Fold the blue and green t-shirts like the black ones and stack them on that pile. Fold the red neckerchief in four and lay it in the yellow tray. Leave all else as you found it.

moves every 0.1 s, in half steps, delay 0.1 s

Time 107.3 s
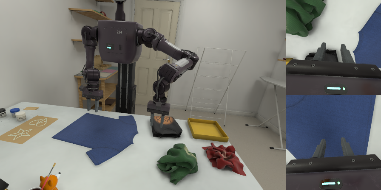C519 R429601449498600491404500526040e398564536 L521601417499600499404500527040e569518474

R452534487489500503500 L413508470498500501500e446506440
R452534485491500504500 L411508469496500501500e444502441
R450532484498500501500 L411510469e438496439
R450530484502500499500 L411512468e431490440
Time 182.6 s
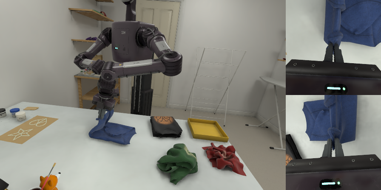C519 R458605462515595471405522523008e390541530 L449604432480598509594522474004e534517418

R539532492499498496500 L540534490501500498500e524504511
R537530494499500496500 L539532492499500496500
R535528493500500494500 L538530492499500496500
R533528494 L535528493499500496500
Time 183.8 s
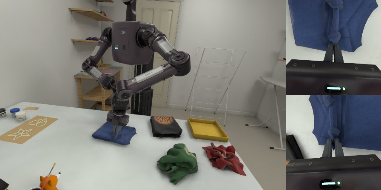C519 R477623456523593472407530522007e403548527 L469623426487599509595515474004e543517422

R508508502 L508508502
hold
L499498502
hold
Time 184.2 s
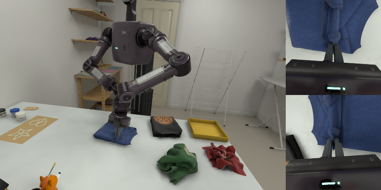C519 R479625456524593472407530522007e405548527 L471625426488599509596514474004e543518422

hold
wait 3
R499498504501500498540 L499498502500500500540
R499498504501500498540 L499498502500500500540
R499500502500500500540 L499498502500500500540
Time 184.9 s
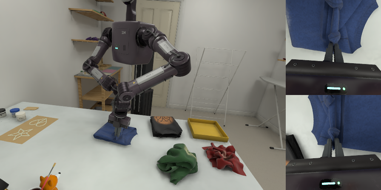C519 R479624456524593472408531522007e405548527 L471624426488599509596514474004e543518422

R499500502500500500540 L501498502500500500540
R501498502500500500540 L501498502500500500540
R499498502500500500527 L499498504500500500533
hold
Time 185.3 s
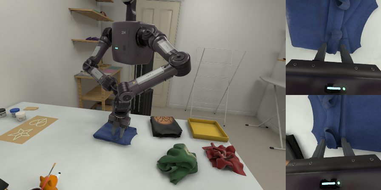C519 R479624456524593473408531522047e405548527 L471624426488599509595514474044e543517422

L499498502
hold
hold
hold
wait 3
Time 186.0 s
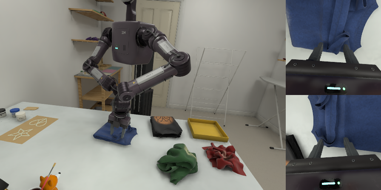C519 R479624456524593473408531522055e405548527 L470624426488599509596514474055e543517422

hold
L499498504
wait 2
R501500502499500498500 L499500502497500495500
R503502503497500495500 L499502504496500493500
R506502502498498493500 L499504504496500491500
R508500500498498493500 L501504502497500487500
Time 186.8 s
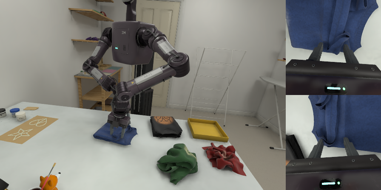C519 R479625456526592472408533522055e404548527 L470625426491599508596511474055e542519422

R518498496498500493500e504496495 L501504502497500487500
R526498497498500493500 L502502501495500486500
R531498492498500493500 L504502501496500484500
R537498494498498493500 L506500502496500484500
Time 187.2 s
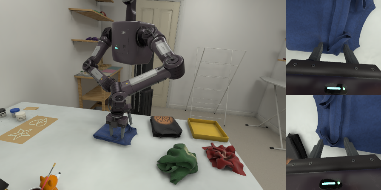C519 R483625455531590471410538521055e406548527 L471626426502600505596499473055e534523421

R539496492496498493500 L519500497495500488500
R539498492496500493500 L535500493496500493500
R541498493498500491500 L550500491500500494500
R541496493498498491500 L558498487499500496500
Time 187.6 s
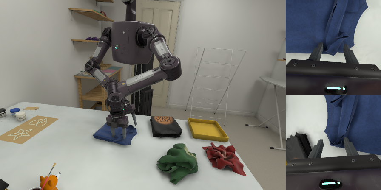C519 R491625453536588469412543519055e410549526 L475626425510600502596491474055e534523421

R533496492496498491500 L558498485499500496500
R522496496496500491500 L555498488499502496500
R510492501 L542498491499500496500
R501486502499500498500e495494495 L528496495
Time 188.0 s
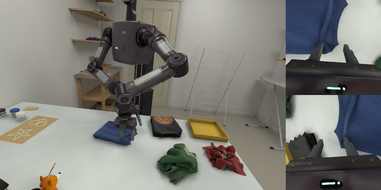C519 R498624451542585468415549518055e413550525 L488626421513599502596488473055e541518422

R497480503499500498500 L515486498499500498500
R495474503499500498500 L504476499
R495472503499500498500 L501466496
R493470504 L501462498
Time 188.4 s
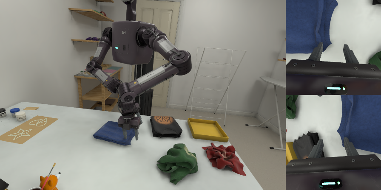C519 R498620451544584467416551518055e411549525 L491623420515599501595486474055e544514422

R493470504499500498500 L499462498
R490476506 L499466498
R493486504 L500478500
hold
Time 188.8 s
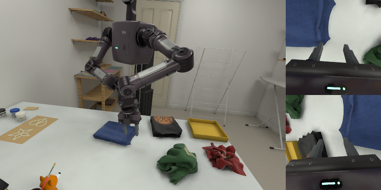C519 R496614451545583467417552517055e408549526 L491615419515599501595486474055e546512421

hold
hold
R481500507503500505490 L479498509499500498490
R459500514506500510500 L458498518500500494500
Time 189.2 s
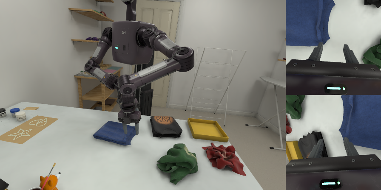C519 R496614452545583467416552517055e408549526 L491615419515599501595486474055e546512421

R441500517505502512500e473490501 L440498523501500490500e425530479
R435502519506504514500e468488502 L431498525499500489500e405520476
R427504524508504517500 L425498525497500487500e390510476
R423502525510502517500 L422498528497498487500e374500482
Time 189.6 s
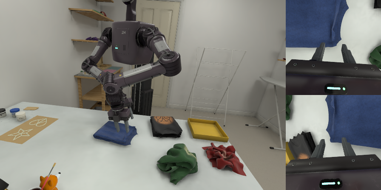C519 R483614455535589470412542521045e402547527 L477615424522597501594479474045e531517417

R420502526509502513500 L417498529498498485500e364488490
R419504523504502507500 L415500529498500485500e356482502
R423510525501502498500 L416504525496500484500e356482519
R430514522497500489500 L421508524496500484500e359488536
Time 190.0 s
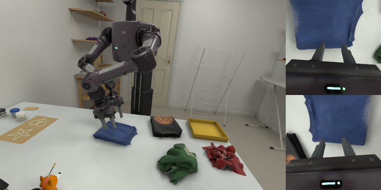C519 R465616460528592474409535525045e394545532 L459616429533594500591468475045e501516415

R436518520495500486500 L427514524496500484500e369498553
R443518518497500487500 L436520522495500486500e383506565
R452516516497500489500 L446520516495500488500e402510571
R461514512496500491500 L457516513496500491500e423512568
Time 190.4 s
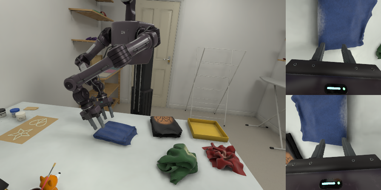C519 R449620464538588472414545524045e383542546 L442620434546589497586455477045e468515430

R479510507 L476508510
hold
hold
hold
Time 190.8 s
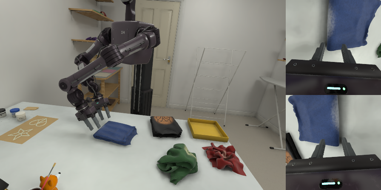C519 R446621465540587471415547523045e382542548 L438621435547588496585453477045e463516435

L502498501
hold
R501502502 L501502502
R507508504 L505508504
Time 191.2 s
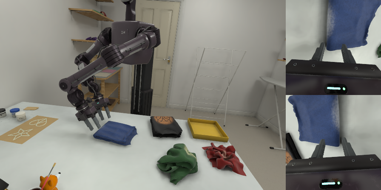C519 R447621465540587471415547523045e382542548 L438621435547588496585453477045e463516435

R510514503 L507514504e489504511
R510520503 L507520504e488504515
R508522502 L506522502
R504522501 L506522502
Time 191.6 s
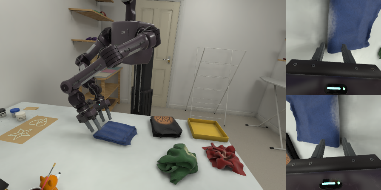C519 R448625466540587471415547523045e383543548 L439625435547588496585453477045e462516436

R504520501 L504522501
R504518501 L502518501
R502512501 L502510501
hold
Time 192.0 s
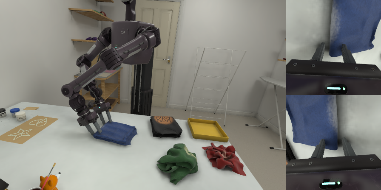C519 R449630465540587471415547523045e385545547 L440630435547588496585453477044e461520439

L501502502
hold
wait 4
R504502501 L506500500
R508502500500500500495 L511500499500500500496
